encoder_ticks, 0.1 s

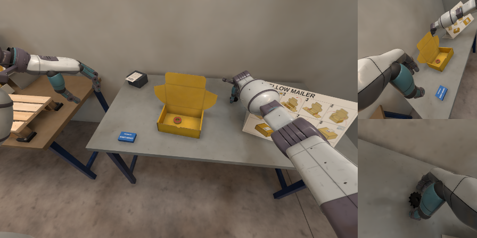R joints 72 22 -47 43 20 -58 52, 977 -351 820, 2 0 -100, 85 -52 2, 76, tips 21 10 153, 30 106 155, 5 106 155. L joints 33 48 15 123 78 -94 -12, 556 378 1160, 11 -10 -99, -76 64 -14, 58, tips 21 -18 153, 30 -97 155, 5 -97 154. Torso joints 526. Base. Head 3 49. Camera 156 5 1497, 65 4 -76, 6 -100 0
2871,2295,1513,2533,2274,1392,2644,76,21,10,153,30,106,155,5,106,155,2421,2593,2224,3444,2933,980,1911,58,21,-18,153,30,-97,155,5,-97,154,526,0,0,2048,2087,2608

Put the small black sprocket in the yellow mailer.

2868,2295,1510,2533,2264,1399,2653,70,21,14,153,30,102,155,5,103,155,2426,2594,2222,3443,2934,980,1912,58,21,-18,153,30,-97,154,5,-96,154,525,0,0,2048,2087,2608
